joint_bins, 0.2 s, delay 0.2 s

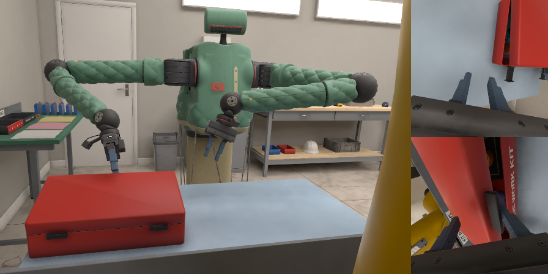R joints 93 96 -115 129 -131 35 -40, 608 -513 145, 67 15 -73, -74 2 -68, 76. L joints 89 21 -100 123 63 -63 104, 572 -173 184, 23 -38 -89, -13 -92 36, 32. Torso joints 759. Base. Camera 1623 -450 504, -95 23 -22, 22 97 4

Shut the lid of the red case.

125 127 125 127 119 124 135 177 128 128 128 128 128 128 128 74 128 128 128 128
